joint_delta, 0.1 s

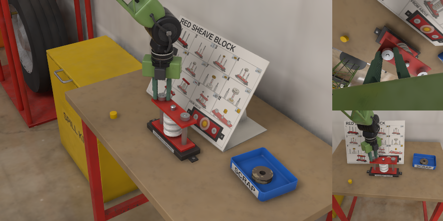R joints 0 44 96 0 40 -62, 903 -6 121, 0 0 -100, 88 -48 0, 29. Torso joints 687. Base. Camera 521 -1070 857, 29 77 -57, 94 -34 1

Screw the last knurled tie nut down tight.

R500500500500500506471 B500500500
